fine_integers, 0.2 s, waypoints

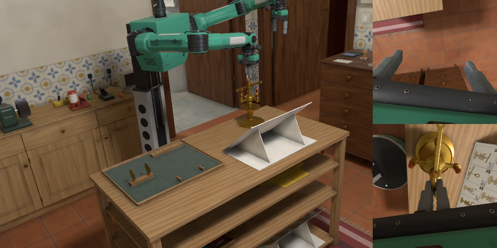R 567 94 290, 0 0 -100, 100 -8 0, 6. L 624 420 482, -1 0 -100, -77 64 1, 110. Base. Camera 1443 -1739 902, -54 74 -40, 83 55 -10
56734,9372,29030,23079,21280,-22,634,62368,42035,48241,13273,-28429,-57,11000,0,0,0

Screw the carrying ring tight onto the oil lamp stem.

56667,9079,28930,27343,15339,-75,0,62329,42026,48292,13112,-28575,-44,11000,-58,-20,4
